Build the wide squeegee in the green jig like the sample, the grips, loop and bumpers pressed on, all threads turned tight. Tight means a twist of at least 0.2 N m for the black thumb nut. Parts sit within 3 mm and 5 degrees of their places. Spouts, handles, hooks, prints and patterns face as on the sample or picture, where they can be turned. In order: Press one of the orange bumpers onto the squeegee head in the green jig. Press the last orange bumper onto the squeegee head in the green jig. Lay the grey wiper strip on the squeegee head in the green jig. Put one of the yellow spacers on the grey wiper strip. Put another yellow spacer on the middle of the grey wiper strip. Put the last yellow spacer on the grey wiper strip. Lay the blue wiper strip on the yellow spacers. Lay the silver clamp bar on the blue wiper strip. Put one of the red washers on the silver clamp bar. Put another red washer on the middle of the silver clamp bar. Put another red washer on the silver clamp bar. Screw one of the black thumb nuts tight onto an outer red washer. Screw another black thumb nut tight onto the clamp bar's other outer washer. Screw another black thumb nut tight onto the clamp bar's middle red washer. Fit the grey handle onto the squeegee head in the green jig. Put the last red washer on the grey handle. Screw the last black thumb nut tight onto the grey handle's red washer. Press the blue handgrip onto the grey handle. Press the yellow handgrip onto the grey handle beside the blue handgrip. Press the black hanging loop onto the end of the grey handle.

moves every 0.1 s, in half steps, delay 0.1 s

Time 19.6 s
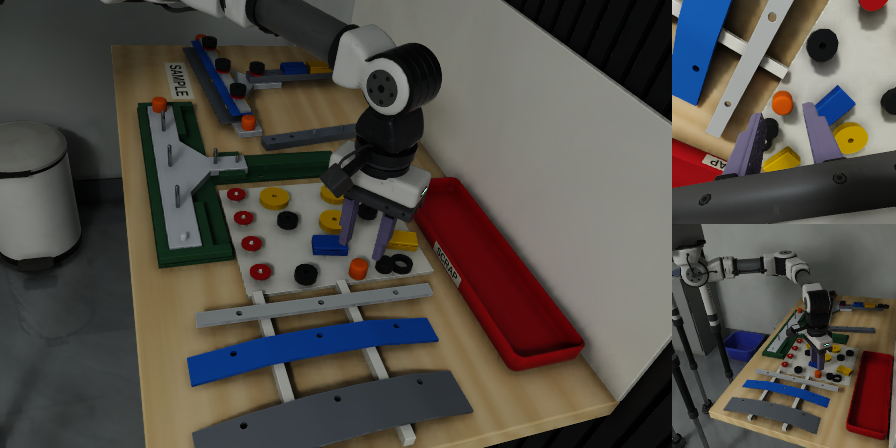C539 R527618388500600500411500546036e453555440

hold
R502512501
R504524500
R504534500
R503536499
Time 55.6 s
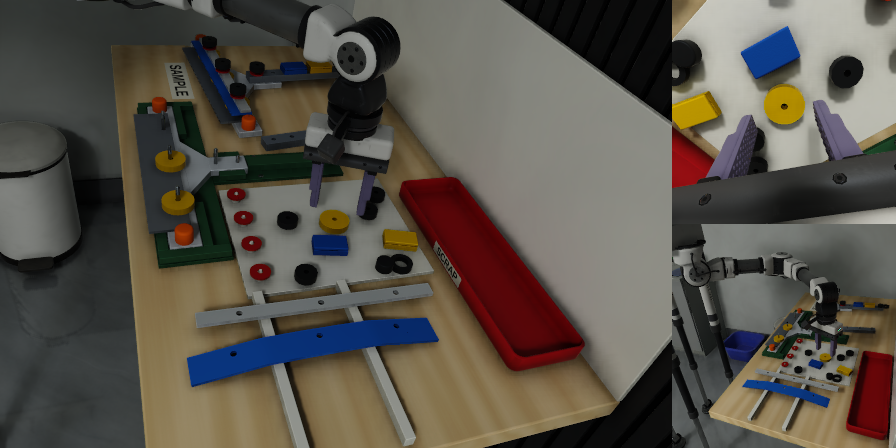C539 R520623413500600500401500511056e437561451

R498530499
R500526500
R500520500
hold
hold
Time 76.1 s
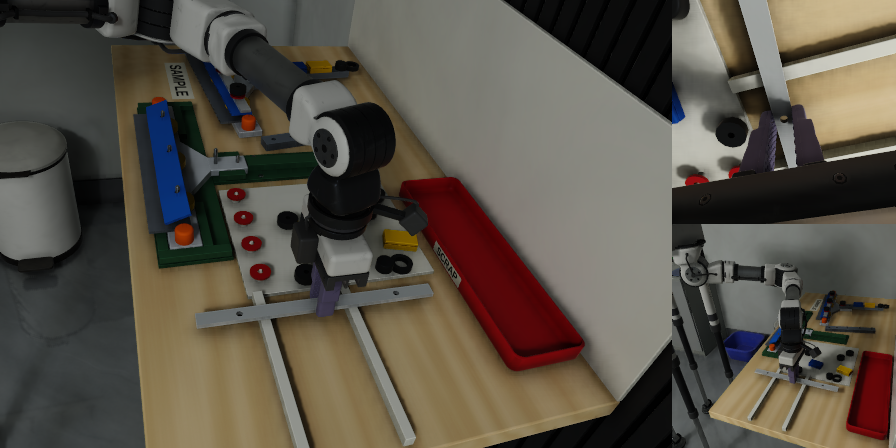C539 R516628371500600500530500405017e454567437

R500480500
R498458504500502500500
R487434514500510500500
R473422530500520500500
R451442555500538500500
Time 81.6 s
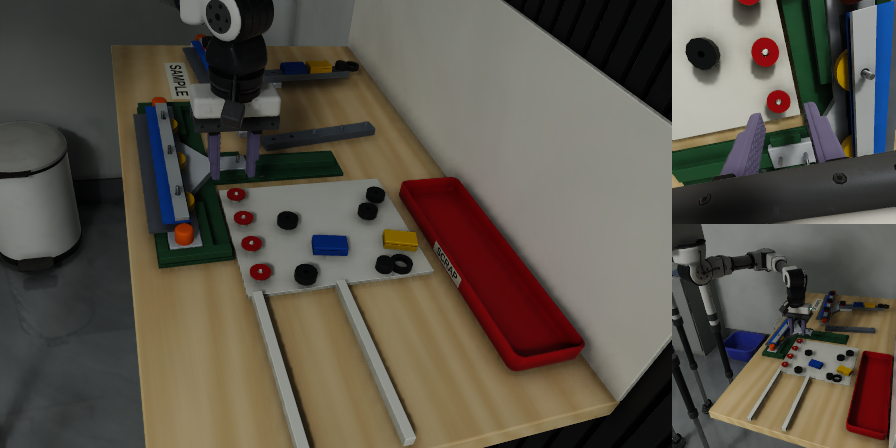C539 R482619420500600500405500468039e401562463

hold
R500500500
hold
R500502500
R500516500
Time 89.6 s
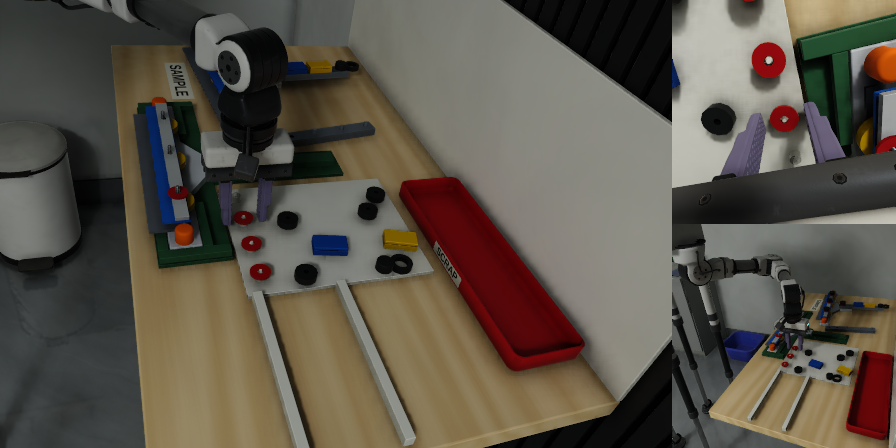C539 R487628407500600500405500468039e414567460

hold
hold
hold
hold
R500500500500500500493
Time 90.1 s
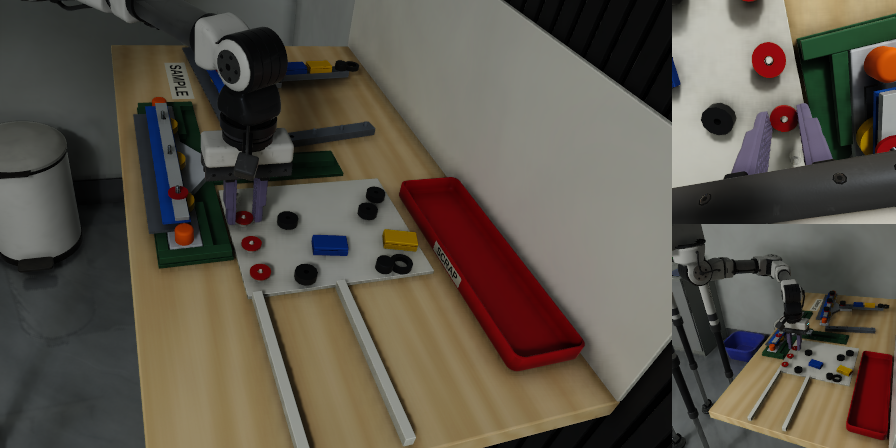C539 R487628407500600499405500468026e413568460

hold
hold
R500482500
R497460501
R490438507502500501500
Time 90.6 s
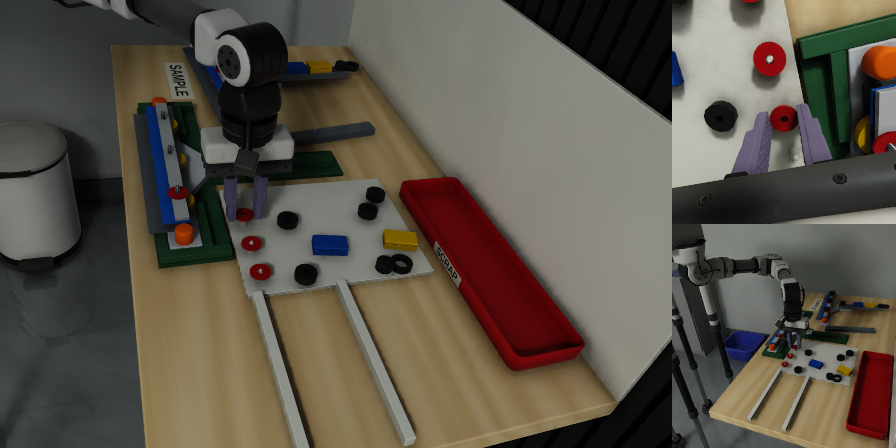C539 R487625407500600499405500468026e413567460

R481426518
R456436539e443476514
R430458558e402488517
R416476569
R415484571
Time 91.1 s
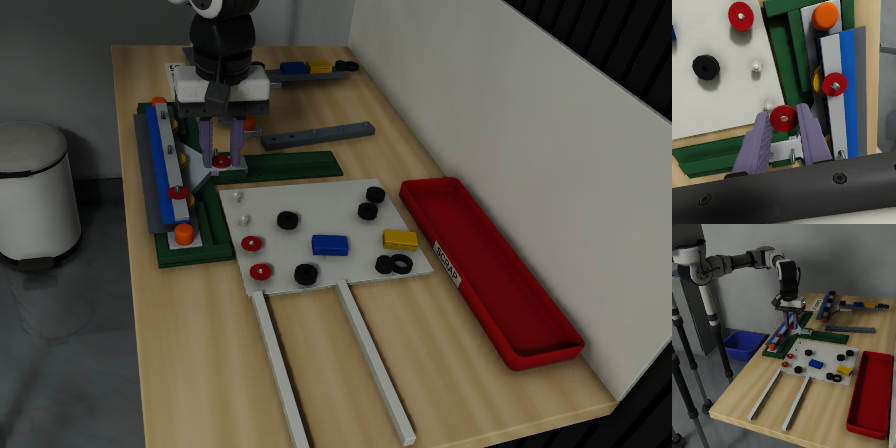C539 R476610417501600500405500468026e401560463

R420490565
R431492556
R451492541
R468494527
R485498513
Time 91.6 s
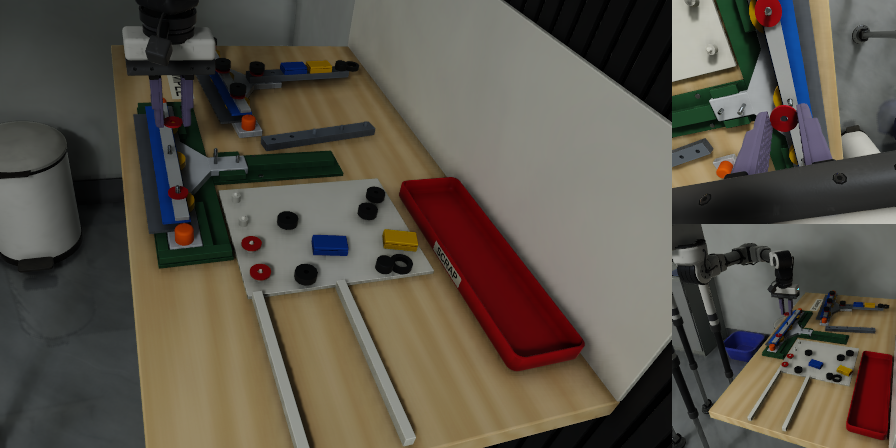C539 R457607432500600500405500468026e373558462

hold
hold
hold
R500514500
R500528500
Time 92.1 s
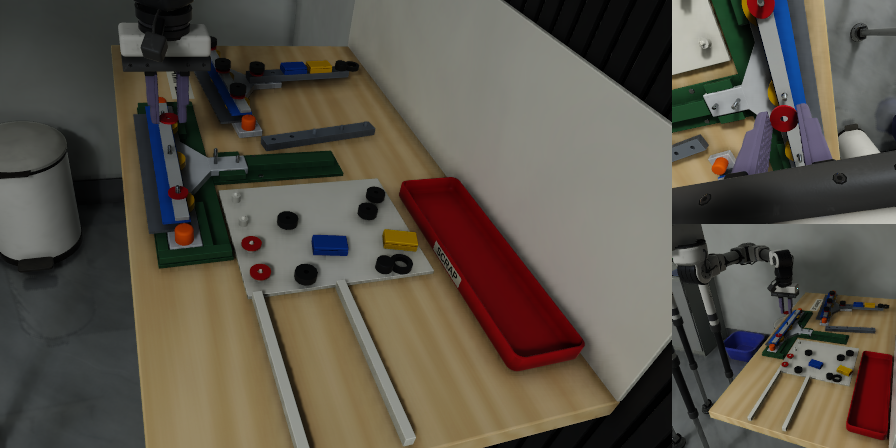C539 R456607433500600500405500468026e371557461

R501540498
R501544498
R500538500e495524498
R500528500e497526497
R500522500e496514498
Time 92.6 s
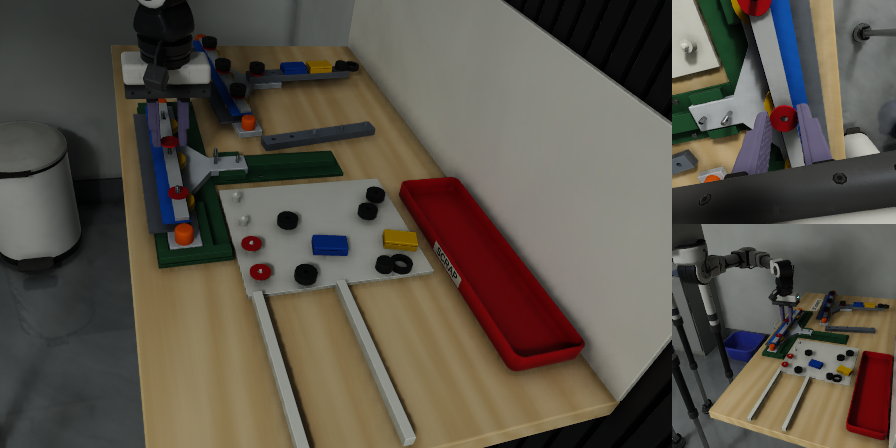C539 R456618433500600500405499468026e370563461

R500520500
R500512500
hold
hold
R500500500500500500510
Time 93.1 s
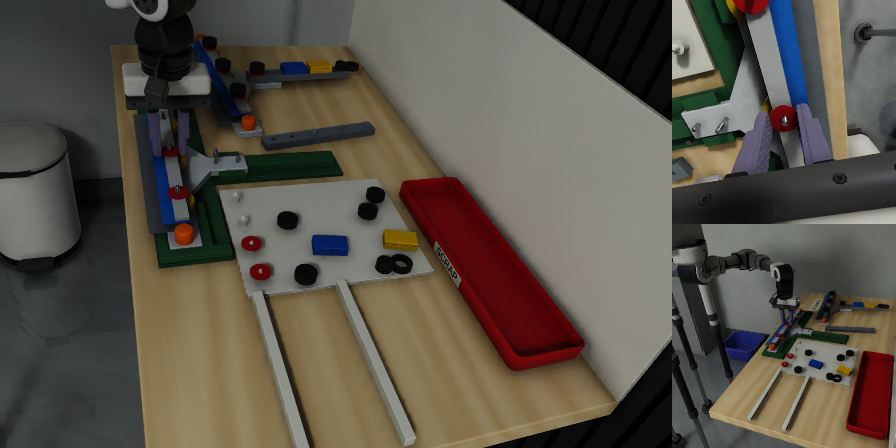C539 R456621433500600500405500468026e370565461

hold
hold
hold
hold
hold
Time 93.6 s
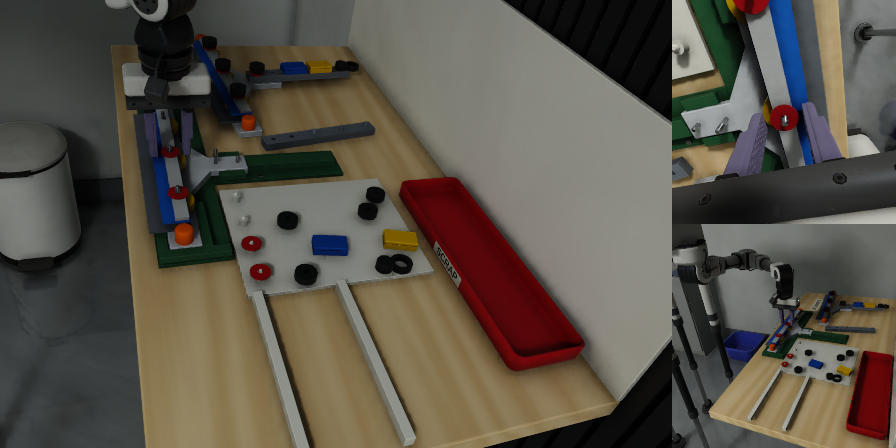C539 R456621433500600500405500468036e370565461

R500478500
R504458495500496500503
R527458470500480500500
R553468441500462500500
R573488421500450500500e618506512
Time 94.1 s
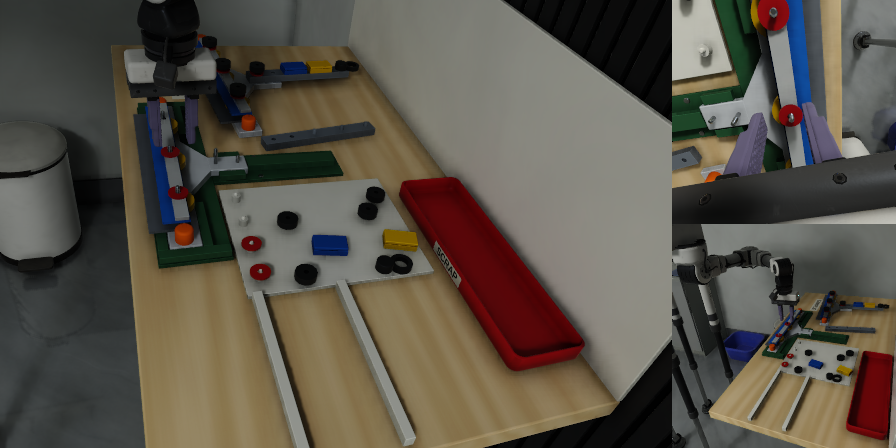C539 R460614428500600500409500459036e374562462

R582504412499442502500
R583510408499440502500
R582512410500442500500
R578518415498448499500
R569524426498458499500
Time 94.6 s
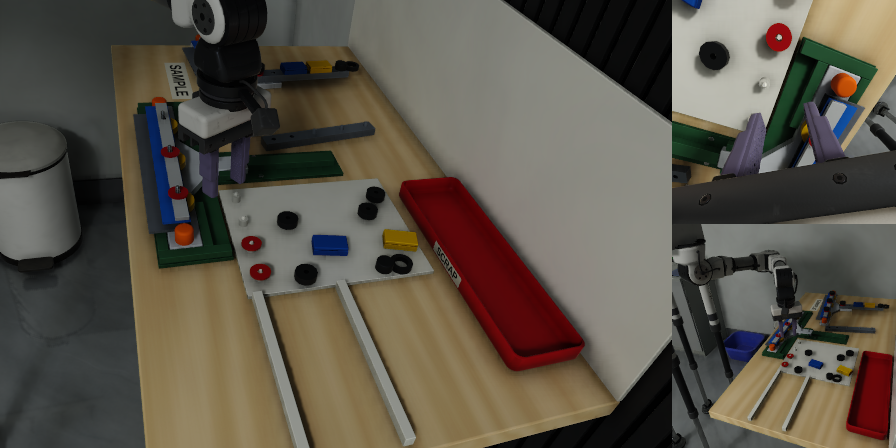C539 R483615404500600500442500419039e409563462

R548528447500474500500
R529526469
R512516488
R503506497
hold
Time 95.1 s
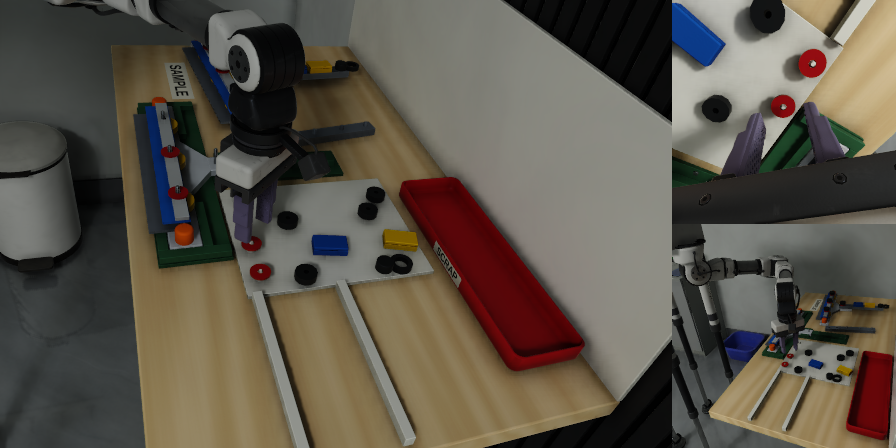C539 R492621394500600500455500410039e426566456

hold
R499514502
R499530502e494522499
R500534500
R500528500
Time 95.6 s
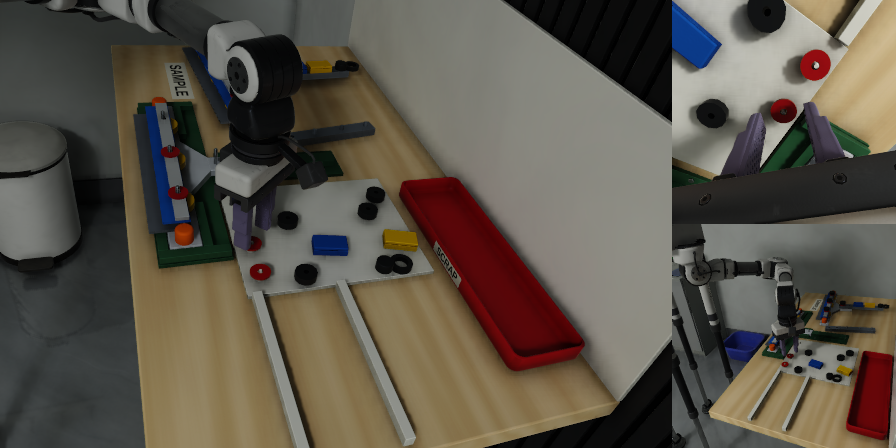C539 R492625394500600500455500411039e425568456

R500516500
hold
hold
R500500500498498499483
hold
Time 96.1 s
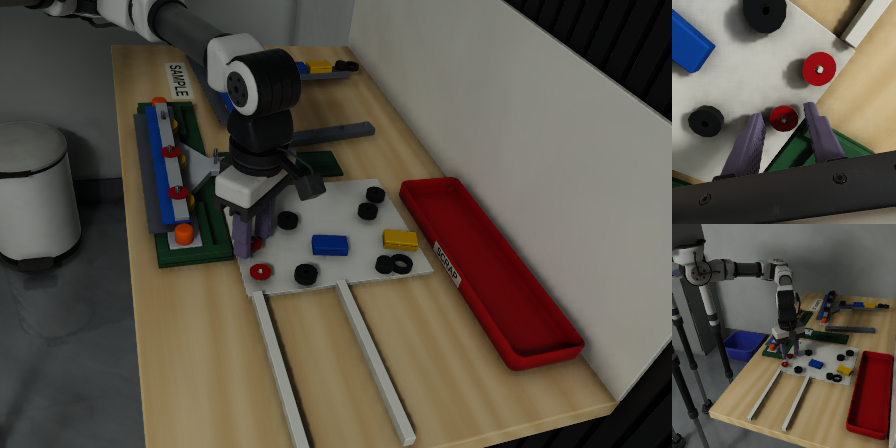C539 R492628394500600500455500410039e425570456

R500500500500500500500
hold
hold
hold
R500500500500500500493
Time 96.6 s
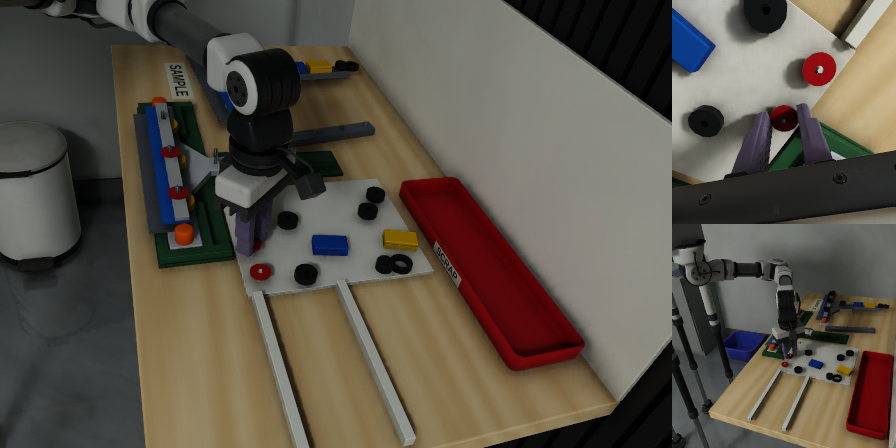C539 R492628394500600500456500410026e425571456

R500500500500500500504
hold
hold
hold
hold
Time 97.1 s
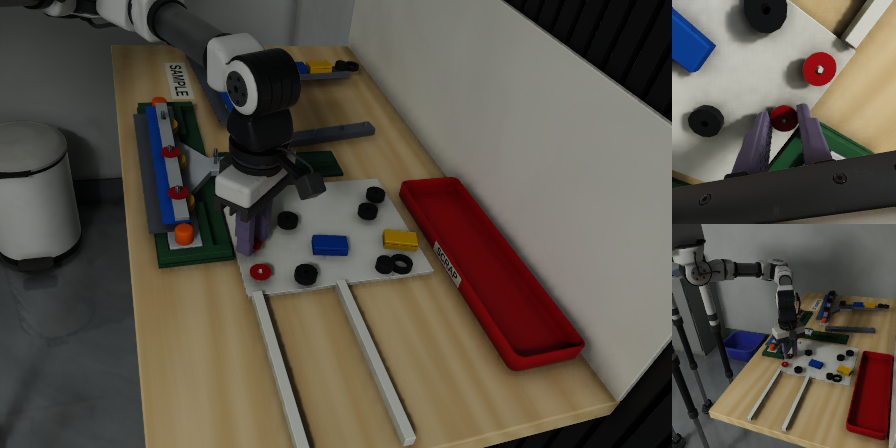C539 R492628394500600500456500410026e425571456

R500478500
R497454503
R488432517
R475424535
R455442565e426476528
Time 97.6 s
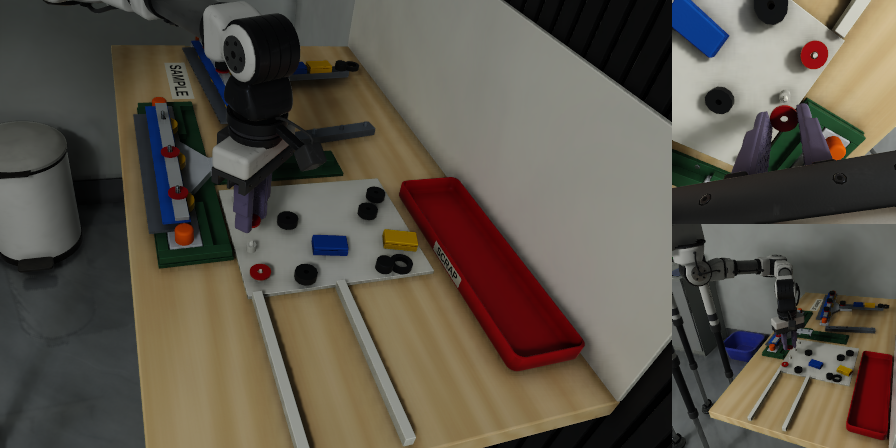C539 R490617397500600500456500410026e424566457

R437470590e392492530
R430486602500500500500e377498524
R429492604
R428494601
R428494601502500501500
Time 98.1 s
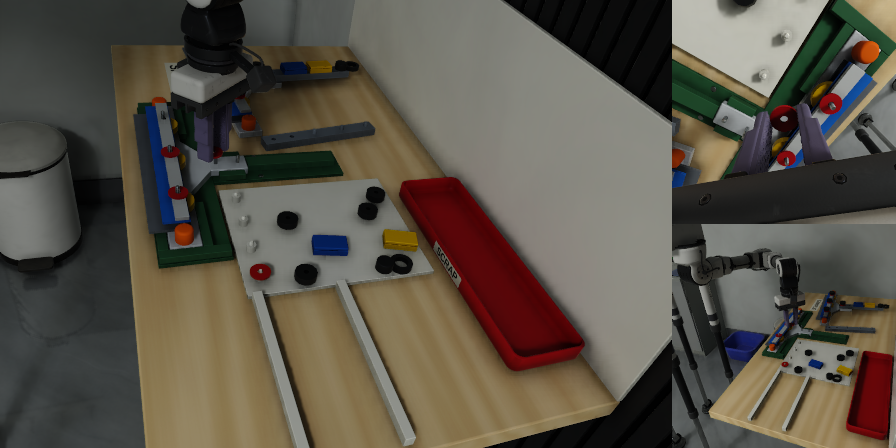C539 R473610422500600499456499410026e396563463

R429492604
R431492603e394500483
R435494596
R441496587
R455496565
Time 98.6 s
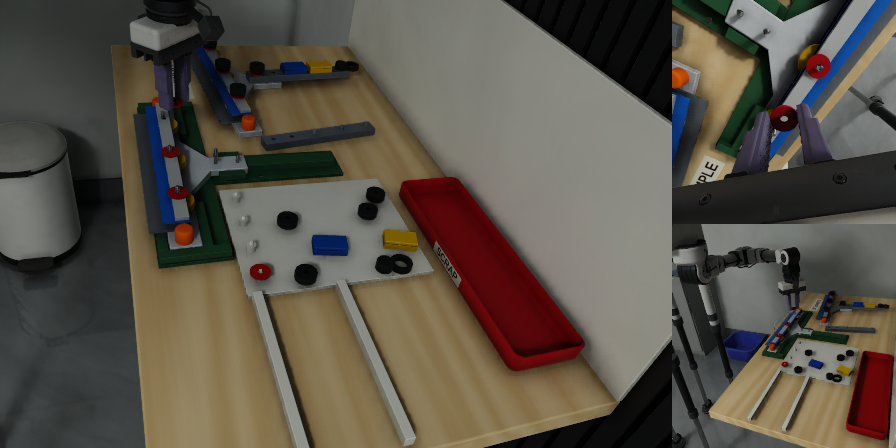C539 R453608449500600499456499410026e366562460

R470496541
R486498520
hold
hold
R500500500501500498500
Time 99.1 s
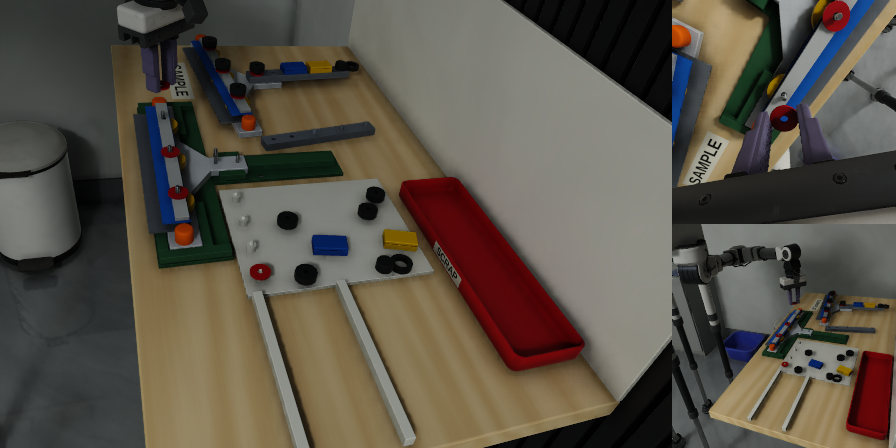C539 R448607457500600500456499410026e358561457

R500500500
hold
R501502498
R501514498
R500528500
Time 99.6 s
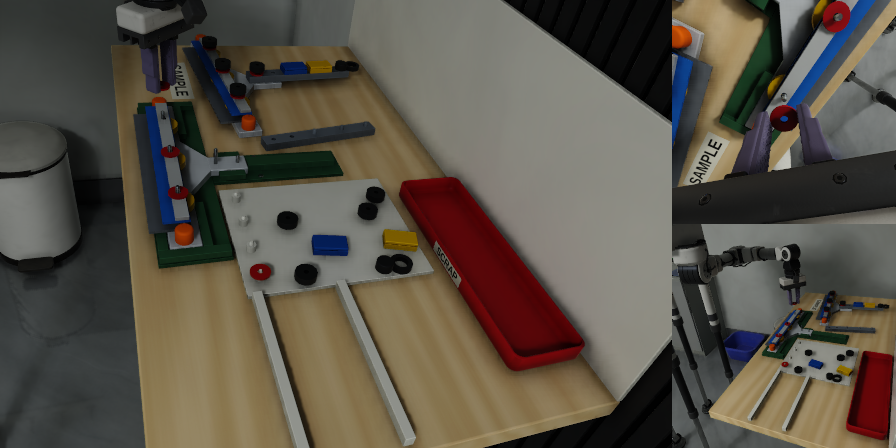C539 R448608456501600500456500410026e358561457

R500538500
R503544499
R501538498
R500528500
R500522500
